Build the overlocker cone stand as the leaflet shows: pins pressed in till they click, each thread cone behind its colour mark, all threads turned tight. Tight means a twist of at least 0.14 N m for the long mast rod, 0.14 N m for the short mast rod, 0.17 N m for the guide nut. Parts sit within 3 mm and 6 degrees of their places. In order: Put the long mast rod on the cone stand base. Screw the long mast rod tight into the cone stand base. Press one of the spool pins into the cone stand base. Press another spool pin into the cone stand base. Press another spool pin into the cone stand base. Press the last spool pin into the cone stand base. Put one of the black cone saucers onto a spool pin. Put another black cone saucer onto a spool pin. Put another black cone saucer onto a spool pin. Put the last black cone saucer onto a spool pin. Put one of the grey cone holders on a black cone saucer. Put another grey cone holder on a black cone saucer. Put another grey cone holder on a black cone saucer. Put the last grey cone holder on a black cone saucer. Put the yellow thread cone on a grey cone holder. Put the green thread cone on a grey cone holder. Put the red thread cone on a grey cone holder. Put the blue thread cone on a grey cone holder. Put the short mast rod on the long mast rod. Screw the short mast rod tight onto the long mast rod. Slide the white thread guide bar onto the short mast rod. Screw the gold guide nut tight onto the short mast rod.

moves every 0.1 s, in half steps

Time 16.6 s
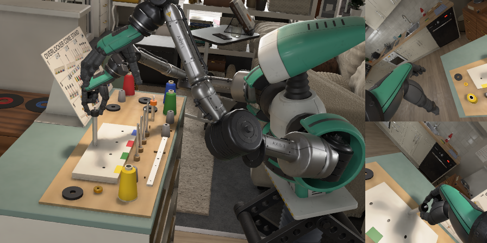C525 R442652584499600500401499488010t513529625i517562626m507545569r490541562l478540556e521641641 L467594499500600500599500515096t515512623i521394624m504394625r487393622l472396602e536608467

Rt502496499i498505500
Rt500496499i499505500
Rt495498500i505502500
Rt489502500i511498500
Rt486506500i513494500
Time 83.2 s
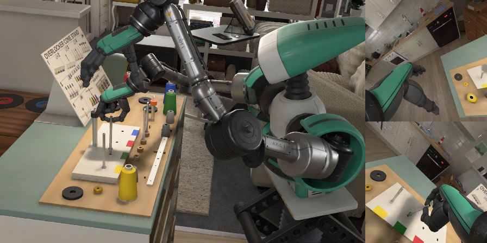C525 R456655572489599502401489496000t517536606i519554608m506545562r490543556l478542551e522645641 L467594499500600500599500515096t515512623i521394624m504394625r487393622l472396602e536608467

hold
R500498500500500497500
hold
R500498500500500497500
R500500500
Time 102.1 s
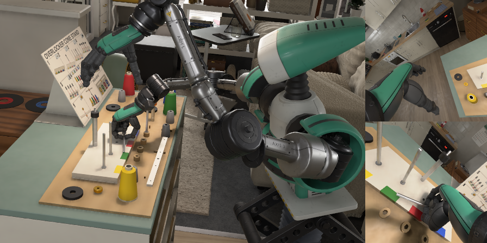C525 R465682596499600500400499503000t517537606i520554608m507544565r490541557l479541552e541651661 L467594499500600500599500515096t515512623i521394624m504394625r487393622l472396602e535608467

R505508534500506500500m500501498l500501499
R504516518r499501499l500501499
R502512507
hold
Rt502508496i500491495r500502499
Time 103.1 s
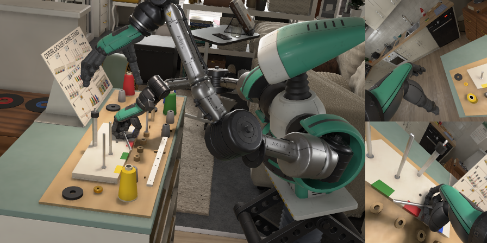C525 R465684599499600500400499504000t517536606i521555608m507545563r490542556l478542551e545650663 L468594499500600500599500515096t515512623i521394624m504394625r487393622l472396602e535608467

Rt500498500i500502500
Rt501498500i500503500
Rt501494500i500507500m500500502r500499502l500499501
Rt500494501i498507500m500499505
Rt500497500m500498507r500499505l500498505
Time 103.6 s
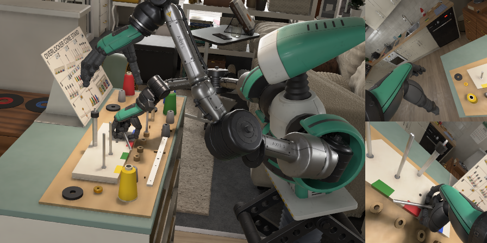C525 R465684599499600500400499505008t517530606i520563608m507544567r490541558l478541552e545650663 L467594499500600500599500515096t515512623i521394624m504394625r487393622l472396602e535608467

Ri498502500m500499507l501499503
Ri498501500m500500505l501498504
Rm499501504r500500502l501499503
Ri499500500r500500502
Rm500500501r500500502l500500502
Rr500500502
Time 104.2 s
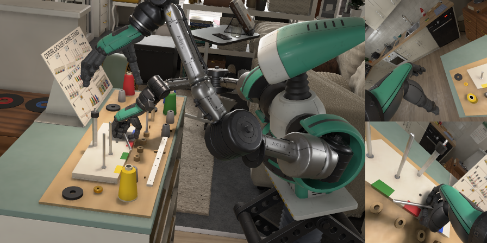C525 R465684599499600500400499505008t517530606i518564608m506543574r490540563l479539558e545650663 L467594499500600500599500515096t515512623i521394624m504394625r487393622l472396602e535608467

R500496500r500500502l500500501
R500480500r500500502l500500501
R500462500
R502452491500496500500
R506456482500490500500
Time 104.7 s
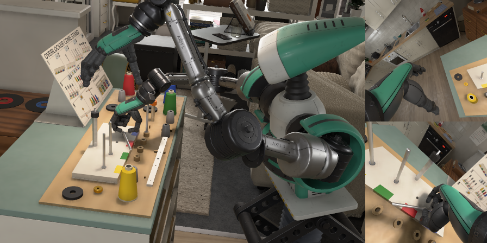C525 R465677598499600500400499503008t517530606i518564608m506543574r490540566l478539559e544649663 L468594499500600500599500515096t515512623i521394624m504394625r487393622l472396602e535608467

R510468467500480500500
R514480455500472500500
R518488446500468500500
R518492443502466501500
R516500449500470500500
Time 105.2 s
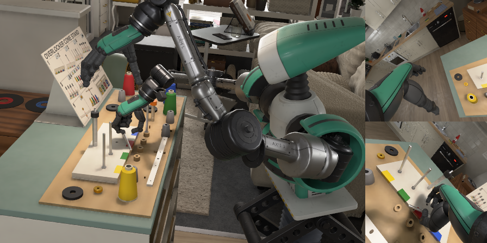C525 R469673586499600500403499477008t517530606i518564608m506543574r490540566l478539559e540649660 L467594499500600500599500515096t515512623i521394624m504394625r487393622l472396602e535608467

R515506461500478500500
R509508479500488500500
hold
R500500500
hold
R500502500
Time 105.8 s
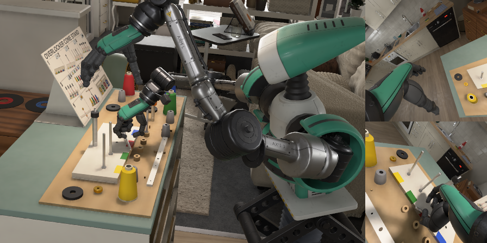C525 R470674582499600500405499469008t517530606i518564608m506543574r490540566l478539559e539651658 L467594499500600500599500515096t515512623i521394624m504394625r487393622l472396602e535608467

R500520503498498499500e508498506
R499540504e513502510
R499550504e514506508
R500546500
R500526500
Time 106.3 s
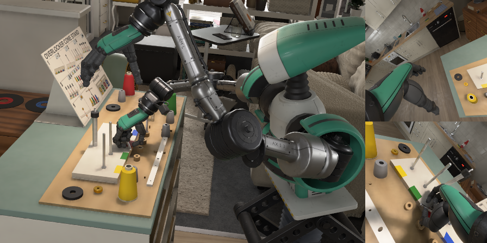C525 R470684583500600500405500469008t517530606i518564608m506543574r490540566l478539559e541652660 L467594499500600500599500515096t515512623i521394624m504394625r487393622l472396602e536608467

hold
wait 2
R501500498
R502500497
hold
hold
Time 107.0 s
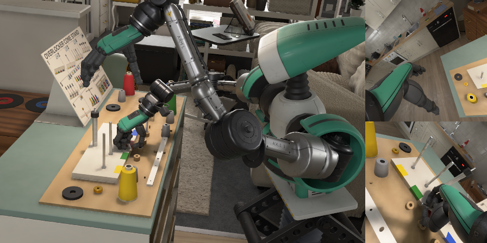C525 R470684582499600500405499469008t517530606i518564608m506543574r490540566l478539559e541652660 L468594499500600500599500515096t515512623i521394624m504394625r487393622l472396602e536608467

hold
Rt500504500i500495500
hold
Rt500504500i500495500
Ri500495500
Rt500502500i500495500
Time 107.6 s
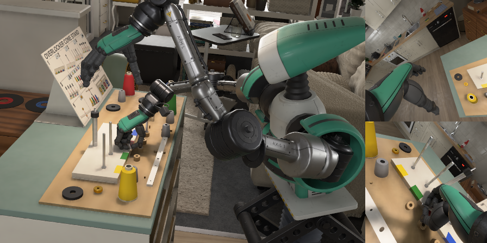C525 R470684582499600500405499469000t517535606i518557608m507543574r490540566l478539559e541652660 L467594499500600500599500515096t515512623i521394624m504394625r487393622l472396602e536608467

Ri500495500
Rt500502500i500495500
Rt500499500i500499500
R501500498t501502498i501498498m500500499r500500499l501501499
Rt501503497i501497497m500500497r500500497l501501497
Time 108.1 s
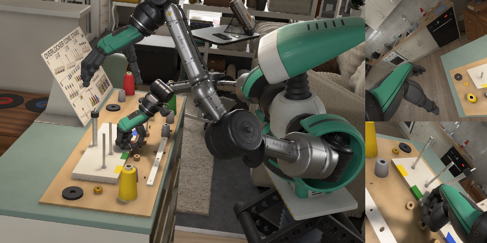C525 R471684582499600500405499469000t518536606i519554607m507543573r490540565l479539559e541652660 L468594499500600500599500515096t515512623i521394624m504394625r487393622l472396602e536608467

R500492500
R499478504t500504499i500496499m500500497r500500497l501500497
R498466506m500500497r500500497l500500498
R498464506m500500497l500500498
R499472504i501496497m500500497r500500497l500500498
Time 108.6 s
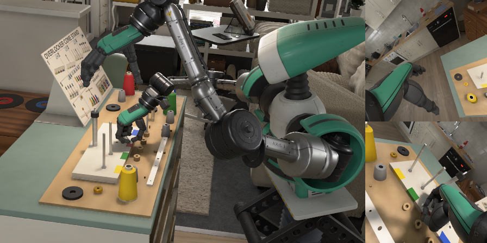C525 R470678583499600500405499469000t517536606i519554608m507543568r490540561l479540555e541651660 L468594499500600500599500515096t515512623i521394624m504394625r487393622l472396602e536608467

Rt501505498m500500497l500501498
R502496501m500500497r500501497l500501498
hold
Rt500504498m500501497l500501498
Ri501496498r499501499
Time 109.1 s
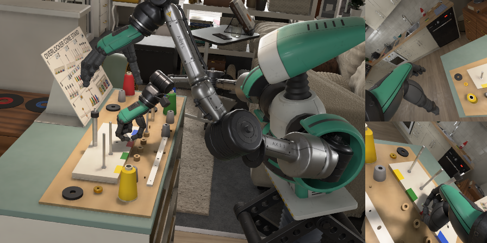C525 R470677583499600500405499469000t518536606i519554608m507544564r490541557l478541552e540650660 L467594499500600500599500515096t515512623i521394624m504394625r487393622l472396602e536608467

Rt500503499
R498492503m500500501
R497476510502500501500l500500501
R496466515r500501501
R495462516i500497498m500500501
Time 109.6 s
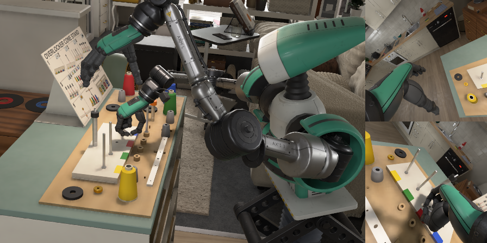C525 R470672585499600500405499469000t517536606i519554608m507544564r490542557l478541552e540649660 L467594499500600500599500515096t515512623i521394624m504394625r487393622l472396602e536608467

R494464518r500500501l501500501
R493466522m500500501
R491468526
R492470527
R492474527t501503499m500500501
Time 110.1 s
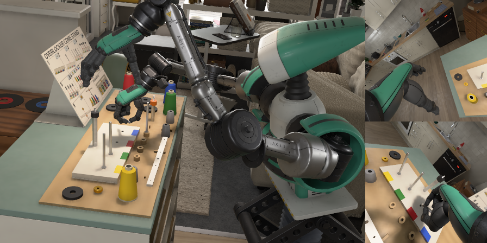C525 R468664592499600500405499469000t517536606i519554608m507544565r490542558l479541553e541646662 L467594499500600500599500515096t515512623i521394624m504394625r487393622l472396602e536608467

R491474528
R489476532
R489478534
R489482534
R490484533
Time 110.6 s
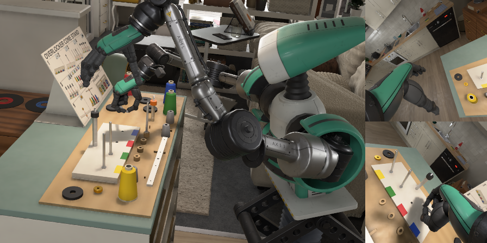C525 R465659600499600500405499469000t518536606i519554608m507544566r490542558l479541553e543644664 L467594499500600500599500515096t515512623i521394624m504394625r487393622l472396602e536608467

R492488527
hold
hold
R500498500
hold
Rt500504498i501496498
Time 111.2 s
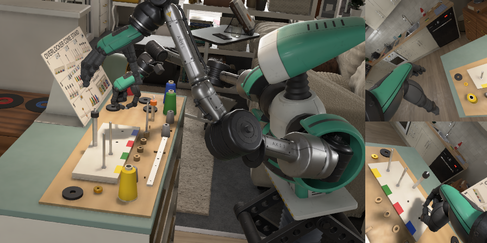C525 R464658603499600500405499469000t518536606i519554608m507544566r490542558l479541553e544643664 L467594499500600500599500515096t515512623i521394624m504394625r487393622l472396602e536608467

Rt500505497m500500498r500500499
R500494500i501495497r500501498l500500499
R500486500m500501498
R500480500
R501476498498500499500
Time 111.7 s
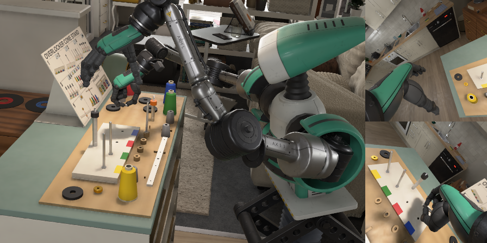C525 R464655603499600500405499469000t518536606i519554608m507545564r490543557l478541552e543643664 L467594499500600500599500515096t515512623i521394624m504394625r487393622l472396602e536608467

R503482500
R502490501
hold
R500498500
hold
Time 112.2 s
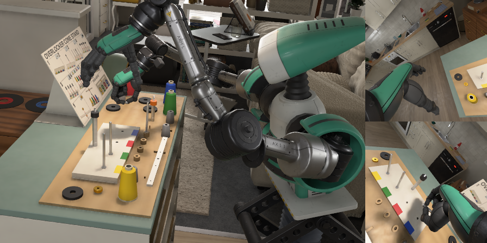C525 R464653603500600499405499469000t518536606i519554608m507545564r490543557l478541552e543642663 L467594499500600500599500515096t515512623i521394624m504394625r487393622l472396602e536608467

R501494508497506500500
R501482526492514501500
R500480540485522503500
R500488543479528504500
R502498544478532503500
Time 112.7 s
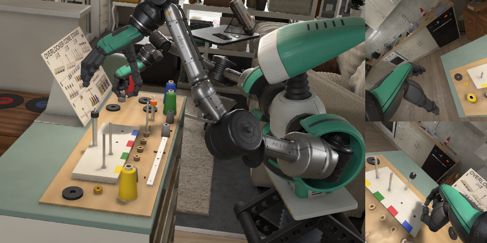C525 R464650610496599488401495486000t518536606i519554608m507545564r490543557l478541552e549640667 L468594499500600500599500515096t515512623i521394624m504394625r487393622l472396602e536608467

R501502548478532503500
R499506554478532503500
R499506557478532503500
R501506558476532502500
R501506558478532503500
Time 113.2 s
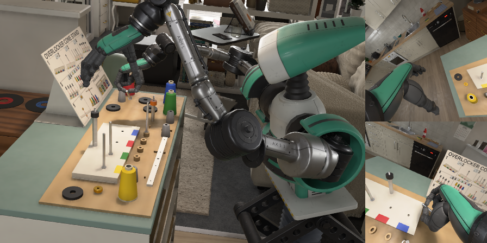C525 R463652624488594469402492516000t518536606i519554608m507545564r490543557l478541552e565631674 L467594499500600500599500515096t515512623i521394624m504394625r487393622l472396602e536608467

R501506558478532503500
R500506556478532503500e546466505
R502508554479532501500
R501508548478532503500
R502512544480530503500
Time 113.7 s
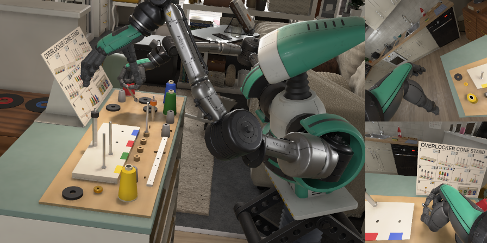C525 R463654637474586456411496545000t518536606i519554608m507545564r490543557l478541552e577622675 L467594499500600500599500515096t515512623i521394624m504394625r487393622l472396602e536608467

R501516541483526502500
R501514531487518500500
R501506516494510501500
hold
R501498498500500500500
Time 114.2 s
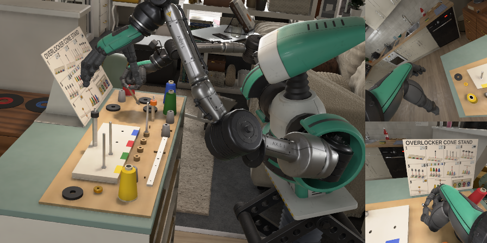C525 R463656642468582453416499555000t518536606i519554608m507545564r490543557l478541552e581619675 L467594499500600500599500515096t515512623i521394624m504394625r487393622l472396602e536608467

hold
hold
R500508510490500500500
R499514517482500501500
R501510516486500502500
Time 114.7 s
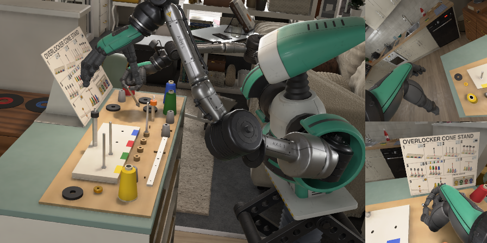C525 R463658644468578446416503554000t517536606i519554608m507545564r490543557l478541552e582619675 L467594499500600500599500515096t515512623i521394624m504394625r487393622l472396602e536608467

hold
hold
R500498500
hold
R502500501498500499500
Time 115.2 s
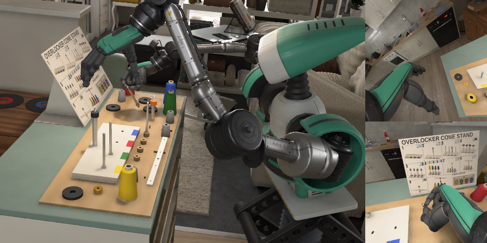C525 R463658645468578446416503554000t517536606i519554608m507545564r490543557l478541552e583619675 L467594499500600500599500515096t515512623i521394624m504394625r487393622l472396602e536608467

R504500511489500502500
R507498520481500505500
R505498516485500506500
R502498507
hold
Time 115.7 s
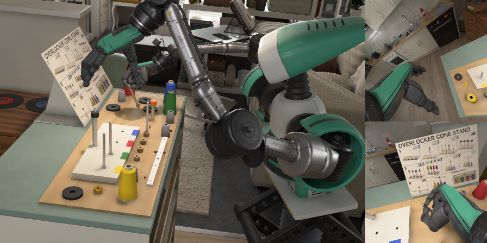C525 R464657647466571438416506554000t517536606i519554608m507545564r490543557l478541552e585618675 L468594499500600500599500515096t515512623i521394624m504394625r487393622l472396602e536608467

Rt501504498m500500499l500501499
R500500503498500499500
R498502513487500498500
R495502524476500495500
R496500522481500495500
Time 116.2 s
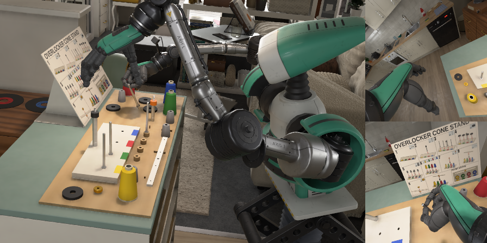C525 R463658650468565431416514553000t518536606i519554608m507545563r490543556l478542551e585620675 L468594499500600500599500515096t515512623i521394624m504394625r487393622l472396602e536608467

R498500509
hold
hold
hold
hold
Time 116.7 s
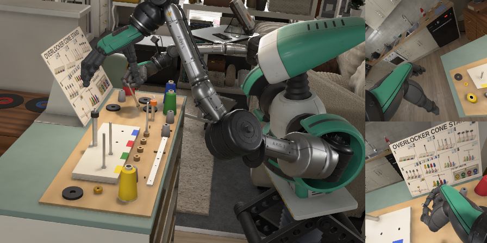C525 R463658650468564430416515552000t518536606i519554608m507545563r490543556l478542551e584621676 L468594499500600500599500515096t515512623i521394624m504394625r487393622l472396602e536608467

R500502500
R500506500
R501508498
R500510500
R500510500
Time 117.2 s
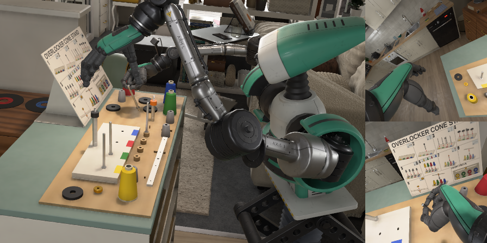C525 R463660650468564430416515552000t518536606i519554608m507545563r490543556l478542551e584621676 L468594499500600500599500515096t515512623i521394624m504394625r487393622l472396602e536608467

R500510500
R501510498
R501510498
R500510500
R500510500
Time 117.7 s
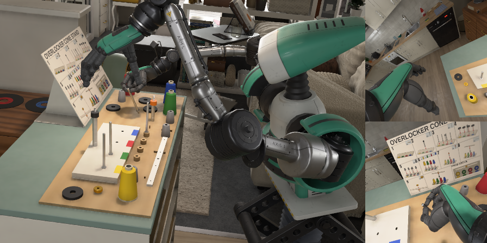C525 R463663650468564430416515552000t518536606i519554608m507545563r490543556l478542551e584621676 L468594499500600500599500515096t515512623i521394624m504394625r487393622l472396602e536608467

R500510500
R502510501
R502508501
hold
hold
hold
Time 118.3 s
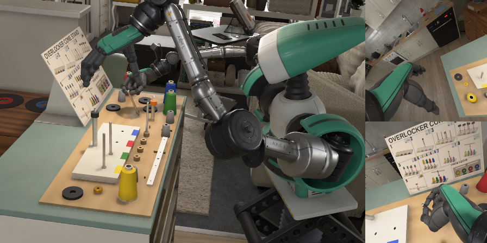C525 R463665650468564430416515552000t518536606i519554608m507545563r490543556l478542551e583621676 L467594499500600500599500515096t515512623i521394624m504394625r487393622l472396602e536608467

R500494500490500510500
R500488500483500519500
R500484500477500523500
R500486500479500521500
R500492500488500513500
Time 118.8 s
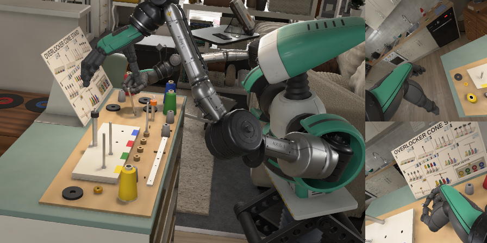C525 R462662650460549422414510550000t518536606i519554608m507545563r490543556l478542551e587625676 L468594499500600500599500515096t515512623i521394624m504394625r487393622l472396602e536608467

hold
R500500500499500502500
hold
hold
hold
hold
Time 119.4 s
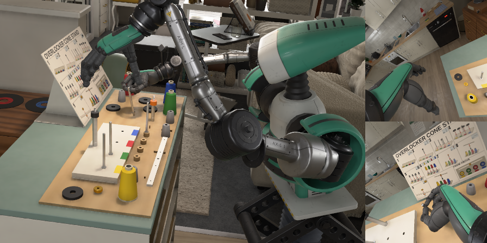C525 R462661650459546421414508550000t518536606i519554608m507545563r490543556l478542551e587626676 L467594499500600500599500515096t515512623i521394624m504394625r487393622l472396602e536608467

R500502500
R500504500
R500504500
R500502500
R500502500
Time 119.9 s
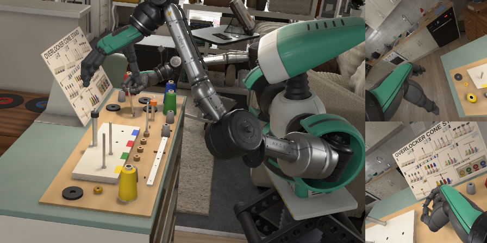C525 R462662650459546421414508550000t518536606i519554608m507545563r490543556l478542551e587626676 L467594499500600500599500515096t515512623i521394624m504394625r487393622l472396602e536608467

R500504500
R500504500
R500498500
hold
hold
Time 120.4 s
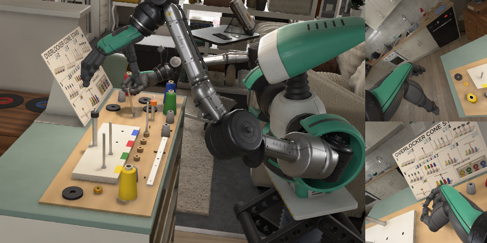C525 R462663650459546421414508550000t518536606i519554608m507545563r490543556l478542551e586626676 L467594499500600500599500515096t515512623i521394624m504394625r487393622l472396602e536608467

hold
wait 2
R502498501
R506498505504500498500
R510498507508498499500
R511498506510498500500
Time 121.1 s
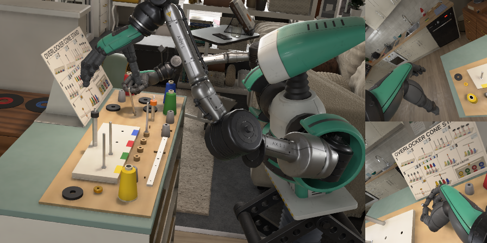C525 R463662651459548423414508550000t518536606i519554608m507545563r490543556l478542551e587625676 L467594499500600500599500515096t515512623i521394624m504394625r487393622l472396602e536608467

R510498507510498500500
R508498509510498497500
R510498510510498497500
R510498507508500499500
R510498507510500500500
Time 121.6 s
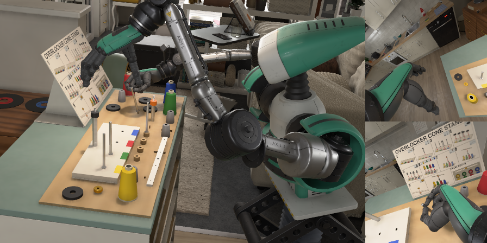C525 R465663653461555427413504550000t518536606i519554608m507545563r490543556l478542551e589624676 L467594499500600500599500515096t515512623i521394624m504394625r487393622l472396602e536608467

R510498507510498500500
R510500510510498497500
R507500508511500496500
R506500505514500495500
R504500501515500494500
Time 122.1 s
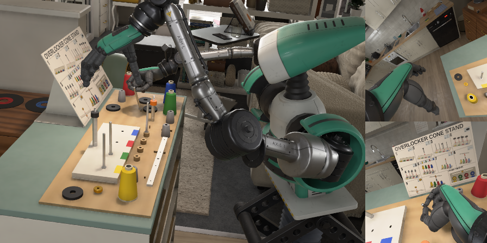C525 R467663655463563432413501549000t518536606i519554608m507545563r490543556l478542551e591621675 L467594499500600500599500515096t515512623i521394624m504394625r487393622l472396602e536608467

R502500501517500491500
R500500500517498491500
R500500500517498491500
hold
hold
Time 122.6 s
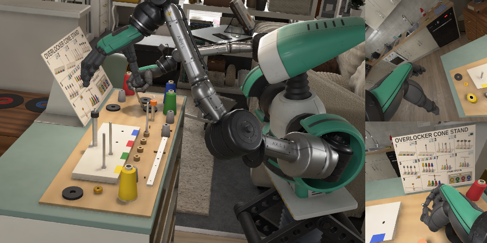C525 R468664656468574441413501549000t518536606i519554608m507545563r490543556l478542551e589617675 L467594499500600500599500515096t515512623i521394624m504394625r487393622l472396602e536608467

hold
R496474492496498502500 L503504510
R491450483492496504500 L504508518e500500500
R488440473489494504500e494500501 L503512522e502498497
R489442464488492503500e490512503 L503510522e502496497
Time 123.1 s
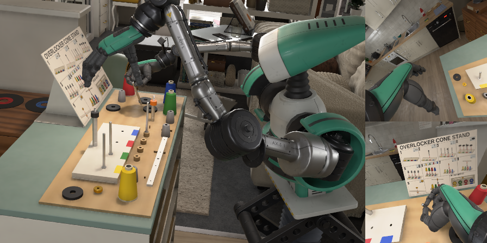C525 R466655653468571437412501547000t518536606i519554608m507545563r490543556l478542551e588617675 L468595502499600500599501515096t515512623i521394624m504394625r487393622l472396602e536608466

R494450448485490503500 L503514522
R497450435485490506500 L502508524e502498501
R502464421484490505500 L503512522e500498500
R507468412484490505500 L506510522e503496500
R509474409484490505500 L505512524e504494498
